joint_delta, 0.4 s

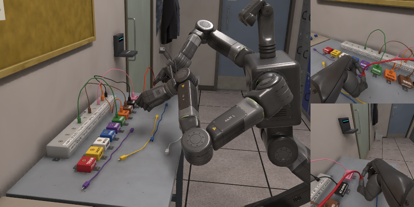R joints 129 31 -119 117 -115 104 5, 543 -216 950, 67 -3 -74, -1 -100 3, 2, tips 18 34 107, 19 56 109, 7 45 63, -10 43 56, -22 42 51. L joints 67 32 -51 127 22 -100 114, 538 87 934, 45 -51 -73, -77 -64 -3, 2, tips 18 -34 107, 18 -56 109, 7 -45 63, -10 -43 56, -22 -41 51. Torso joints 183. Base. Camera 296 1335 1376, 14 -94 -32, -99 -15 1

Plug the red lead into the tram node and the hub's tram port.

R475433518436515501504498t502521486i505479483m500500500r500500500l500500500 L471541517530507517496498t502480487i505521483m500500500r500500500l501500501 B500500500
